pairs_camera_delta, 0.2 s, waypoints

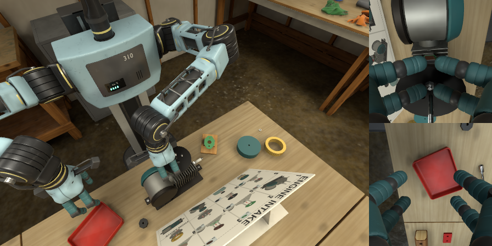R -273 199 511, 8 60 79, 54 64 -54, 54, tips 18 -35 131, 19 35 131, -19 34 131, -19 -35 131. L -61 136 589, 7 60 79, -47 -68 56, 7, tips 19 12 109, 19 -11 109, -19 -12 109, -19 11 109. Base. Camera 723, -7 -60 -79

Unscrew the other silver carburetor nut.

R: position x=+0 y=+0 z=+0 rotation rx=+0.3 ry=+0.2 rz=+0.5 grip=+1 thumb thumb_x=+0 thumb_y=+0 thumb_z=+0 index index_x=+0 index_y=+0 index_z=+0 middle middle_x=+0 middle_y=+0 middle_z=+0 ring ring_x=+0 ring_y=+0 ring_z=+0 | L: position x=-2 y=-9 z=+7 rotation rx=+2.8 ry=+22.7 rz=+30.3 grip=-1 thumb thumb_x=+0 thumb_y=-1 thumb_z=+0 index index_x=+0 index_y=+0 index_z=+0 middle middle_x=+0 middle_y=+0 middle_z=+0 ring ring_x=+0 ring_y=+0 ring_z=+0 | base forward=+1 left=+0 turn_left=+0.0
